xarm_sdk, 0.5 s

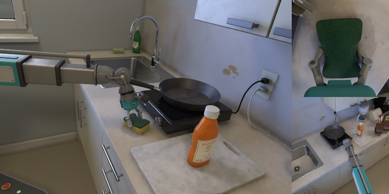R 290 -716 926, -15 -41 -90, -94 34 0, 51. Camera -381 -942 1408, 86 25 -45, 32 -94 9
arm.set_servo_cartesian([289.7, -715.7, 925.8, 180.0, -25.7, -109.6])
arm.set_gripper_position(625)

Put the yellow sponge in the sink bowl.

arm.set_servo_cartesian([281.9, -718.3, 924.8, 180.0, -25.3, -109.6])
arm.set_gripper_position(590)
